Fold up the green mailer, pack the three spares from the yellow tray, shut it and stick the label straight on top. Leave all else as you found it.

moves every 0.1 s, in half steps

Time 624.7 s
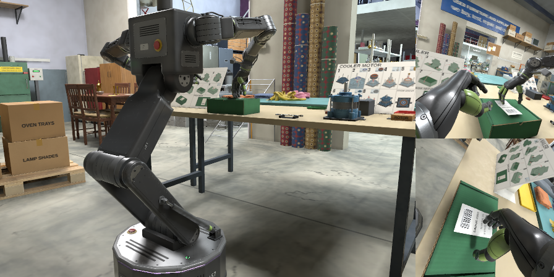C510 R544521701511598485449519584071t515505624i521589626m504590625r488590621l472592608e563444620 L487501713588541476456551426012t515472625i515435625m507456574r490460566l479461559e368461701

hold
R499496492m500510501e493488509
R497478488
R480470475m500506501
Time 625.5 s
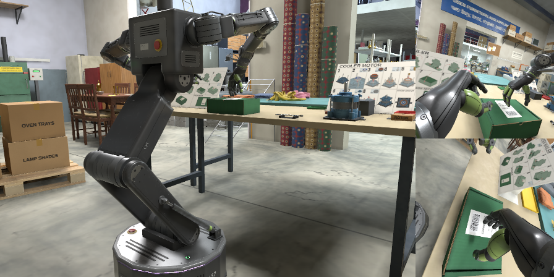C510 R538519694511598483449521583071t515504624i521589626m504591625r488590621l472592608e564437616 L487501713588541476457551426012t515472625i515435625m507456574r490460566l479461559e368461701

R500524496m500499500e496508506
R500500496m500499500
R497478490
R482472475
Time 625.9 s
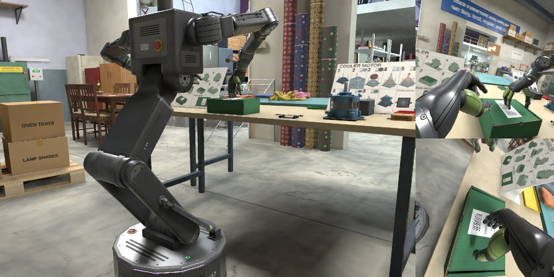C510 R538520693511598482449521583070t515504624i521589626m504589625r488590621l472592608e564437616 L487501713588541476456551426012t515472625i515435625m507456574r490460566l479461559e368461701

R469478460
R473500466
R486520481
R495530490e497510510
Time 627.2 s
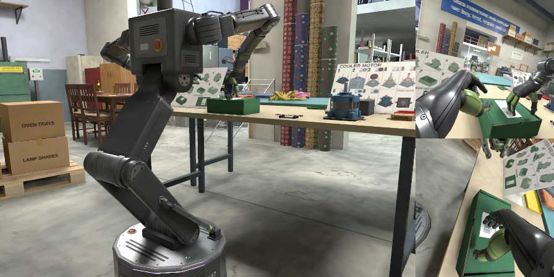C510 R533522687510598484448519583071t515503624i521588625m504589625r488591622l472593608e565434614 L487501713588541476456551426012t515472625i515435625m507456574r490460566l479461559e368461701

R511470489496502498500t500484499i499523497m501525500l499512494
R522456472500508500500i500510498m501522498r500511500l500507496
R532452449506516500500i500501500m500502499l500505497
R545456428508524499500i501497502m499494501r500501500e537474411
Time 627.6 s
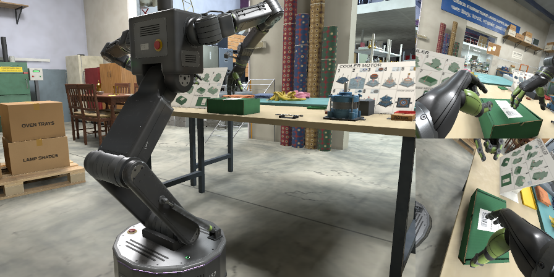C510 R537514682510598484454519587096t515488623i520608623m505614624r487607622l473601604e568428606 L487502714588541476456551426012t515472625i515435625m507456574r490460566l479461559e368461701

R550460418508528501500m499493501e546500390
R554464414510530501500e541506380
R552466414510530501500m500498500e531510377
R550464416508530501500e521516376
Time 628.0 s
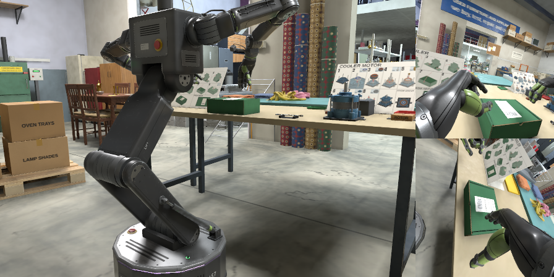C510 R549506664506599491474511596096t515488623i521606624m504607625r487607622l473602603e577428579 L487501713588541476456551426012t515472625i515435625m507456574r490460566l479461559e368460701

R550466416508530501500e510522375
R550464414510530501500e500536374
R548468418508528501500e493542380
R530480450504516500500l499502499e491524433
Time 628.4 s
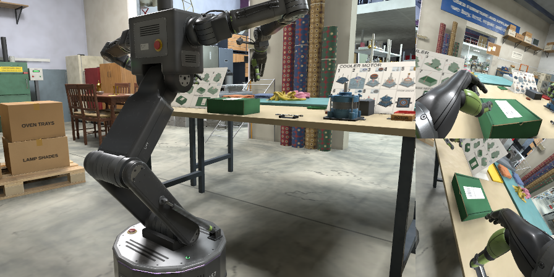C510 R559499646504600497497503600096t515488623i521606624m504606625r487607622l473602603e578436551 L487501713588541476456551426012t515472625i515435625m507456574r490460566l479461559e368461701

hold
R500500500498500500500
R498500502
hold
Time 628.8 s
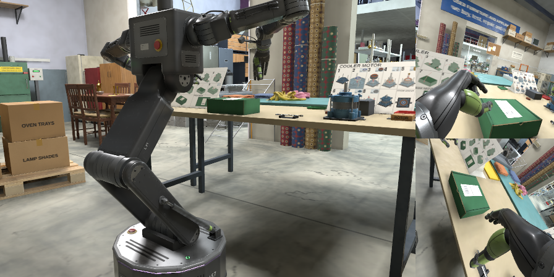C510 R561498645503600497499503600096t515488623i521606624m504606625r487607622l472604602e577436549 L487501713588541476456551426012t515472625i515435625m507456574r490460566l479461559e368461701

hold
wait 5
R500498498
hold
hold
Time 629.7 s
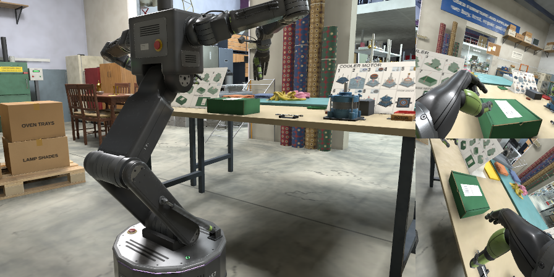C510 R561498645503600497499503600096t515488623i521606624m504606625r487607622l472604602e577436549 L487501713588541476456551426012t515472625i515435625m507456574r490460566l479461559e368461701

hold
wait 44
L477492494t500510499i499490500
L455488491t500521499i499478500
L447486490t500531500i500468500
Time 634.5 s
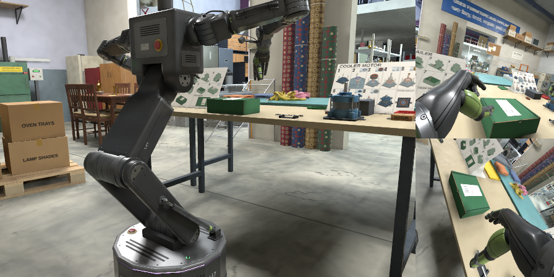C510 R561498645503600497499503600096t515488623i521606624m504606625r487607622l472604602e577436549 L481500712588541477457551426034t515487624i514419626m507456574r490460566l479461559e364459698

L449486490t501528499i501473499
L449486492t501520498i501482498
L453488492t500510498
L471492494
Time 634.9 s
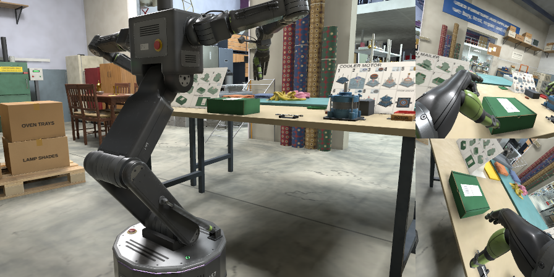C510 R561498645503600497499503600096t515488623i521606624m504606625r487607622l472604602e577436549 L470498711588541477457551426072t515512623i515394624m507456574r490460566l479461559e357453690

hold
hold
hold
hold
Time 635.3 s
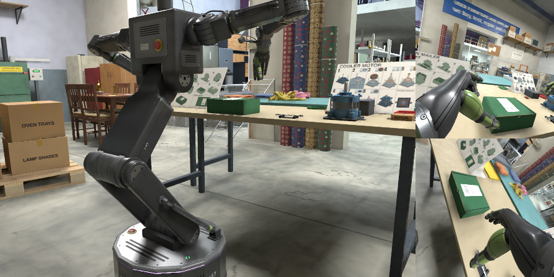C510 R561498645503600497499503600096t515488623i521606624m504606625r487607622l472604602e577436549 L470498711588541476456551426072t515512623i515394624m507456574r490460566l479461559e356453689

hold
hold
hold
hold
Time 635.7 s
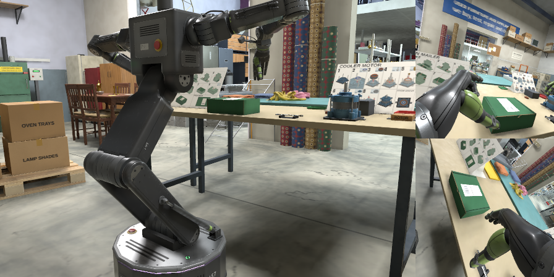C510 R561498645504600497499503600096t515488623i521606624m504606625r487607622l472604602e577436549 L470498711588541476456551426072t515512623i515394624m507456574r490460566l479461559e356453689

hold
hold
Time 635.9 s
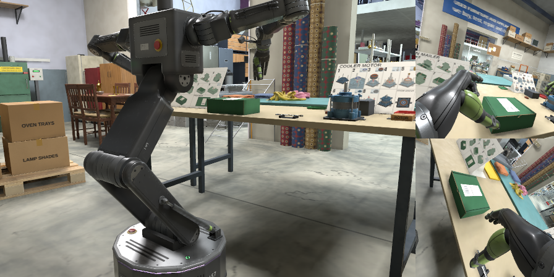C510 R561498645504600497499503600096t515488623i521606624m504606625r487607622l472604602e577436549 L470498711588541476456551426072t515512623i515394624m507456574r490460566l479461559e356453689

hold
hold
hold
hold
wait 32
done
